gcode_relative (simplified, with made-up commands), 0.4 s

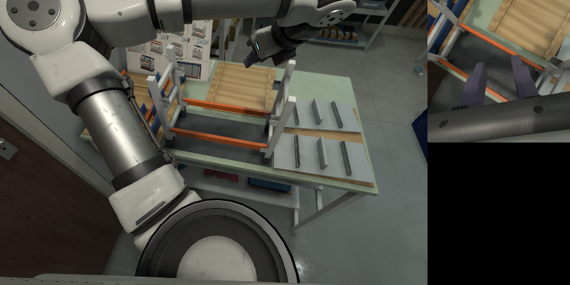R 694 -85 1155, 52 29 -81, 51 -86 2, 34. Base. Head 2 56. Camera 241 3 1453, 56 2 -83, 3 -100 0

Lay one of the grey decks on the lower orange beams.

M100 (base) -13.3 -62.1 2.1
